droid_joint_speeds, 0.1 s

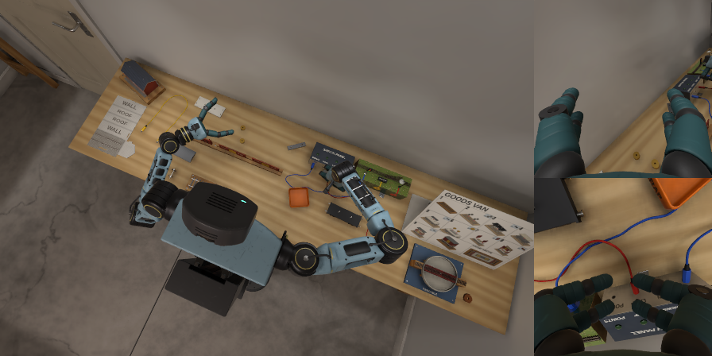R joints 83 64 -106 109 73 -66 -25, 457 -282 68, 13 -1 -99, 27 96 2, 21, tips 19 -19 109, 19 18 109, -19 18 109, -19 -19 109. L joints -25 26 25 140 84 -44 30, 447 224 303, 80 -59 -7, -58 -74 -35, 112, tips 19 66 131, 19 -66 131, -19 -66 131, -19 66 131. Torso joints 791. Base. Camera 52 -125 1294, 23 9 -97, 39 -92 1

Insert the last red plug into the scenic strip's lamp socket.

[-0.05, 0.44, 0.02, 0.49, -0.46, 0.10, 0.83, 0.82, 0.000, 0.000, 0.000, 0.000, 0.000, 0.000, 0.000, 0.000, 0.000, 0.000, 0.000, 0.000, 0.00, 0.00, 0.00, 0.00, 0.00, 0.00, 0.00, 0.00, 0.000, 0.000, 0.000, 0.000, 0.000, 0.000, 0.000, 0.000, 0.000, 0.000, 0.000, 0.000, 0.000, 0.000, 0.000, 0.00]
